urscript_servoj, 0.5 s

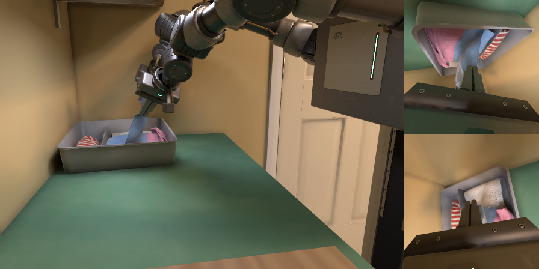R joints 116 27 -131 90 -78 -17 58, 656 -414 179, 41 -54 -73, -90 -14 -41, 2. L joints 104 -6 -115 74 -25 -5 89, 645 -186 165, 44 -61 -66, 89 18 42, 2. Torso joints 637. Base. Camera 617 674 301, -16 -96 -24, -99 16 0
servoj([2.0319, 0.4737, -2.2811, 1.5693, -1.3569, -0.2882, 1.0163]) # right
rq_move(251) # right
servoj([1.8123, -0.1050, -2.0107, 1.2999, -0.4440, -0.0902, 1.5489]) # left
rq_move(251) # left
set_torso([0.637])
set_base([0.000, 0.000, 0.0000])

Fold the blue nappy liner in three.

servoj([1.9961, 0.5111, -2.2650, 1.6317, -1.3821, -0.2291, 1.0415]) # right
rq_move(254) # right
servoj([1.7758, -0.1011, -1.9975, 1.3500, -0.4789, -0.0592, 1.5693]) # left
rq_move(255) # left
set_base([0.000, 0.000, 0.0004])
